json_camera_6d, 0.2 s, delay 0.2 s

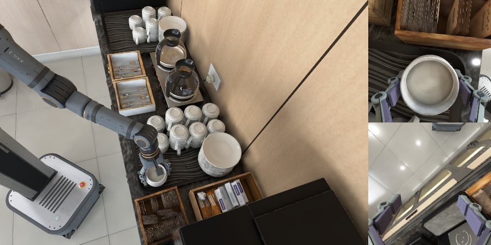R -299 430 509, -10 50 86, 45 -75 49, 106. L -111 221 922, 8 76 64, -89 35 -30, 87. Camera 943, 10 -50 -86
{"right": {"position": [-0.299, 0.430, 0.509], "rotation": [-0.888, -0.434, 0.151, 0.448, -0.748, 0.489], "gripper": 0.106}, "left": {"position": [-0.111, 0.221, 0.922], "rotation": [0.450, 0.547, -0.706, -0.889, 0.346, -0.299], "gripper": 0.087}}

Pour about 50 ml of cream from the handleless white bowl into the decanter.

{"right": {"position": [-0.299, 0.430, 0.509], "rotation": [-0.888, -0.433, 0.153, 0.449, -0.748, 0.489], "gripper": 0.106}, "left": {"position": [-0.110, 0.216, 0.915], "rotation": [0.450, 0.547, -0.706, -0.889, 0.346, -0.299], "gripper": 0.074}}
